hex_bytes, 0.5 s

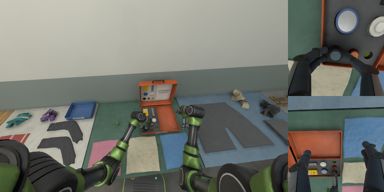R 298 717 384, 0 100 0, 17 0 -99, 126, tips 0 -75 146, 12 74 147, -12 74 147. L 21 853 373, 0 100 0, 99 0 13, 41, tips 0 30 145, 12 -29 146, -12 -29 146. Base. Camera 900, 0 74 67, 100 0 0

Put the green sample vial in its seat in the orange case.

80080080080080080000080080080080080080080080080081E786683800800800AB4800800800800800800800800800800800800
